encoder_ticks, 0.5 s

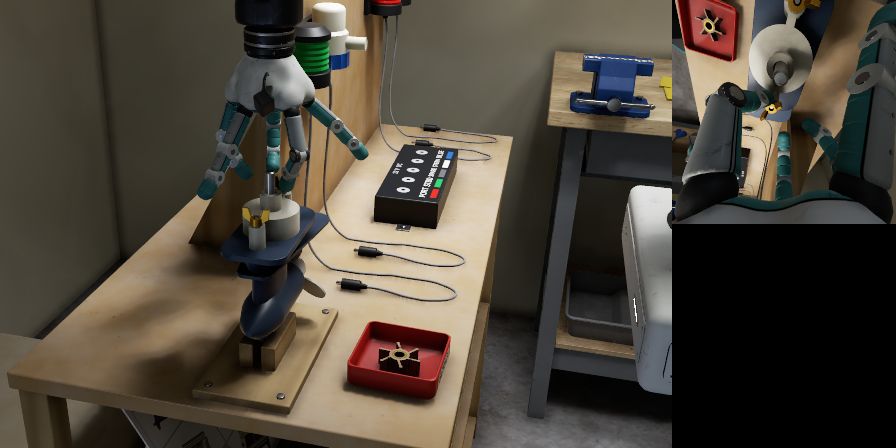R joints 5 22 99 0 58 34, 595 -43 226, 0 0 -100, 78 -63 0, 50, tips 0 -33 147, 110 -35 132, 19 27 146, -20 27 146, -113 -37 129. Torso joints 697. Base. Camera 278 882 606, 22 -88 -42, -97 -25 2
2101,2300,3178,2049,2711,2437,50,0,-33,147,110,-35,132,19,27,146,-20,27,146,-113,-37,129,697,0,0,2048

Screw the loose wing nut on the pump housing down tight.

2120,2338,3123,2049,2729,2421,50,0,-33,147,111,-36,131,19,27,146,-20,27,146,-113,-36,129,697,0,0,2048
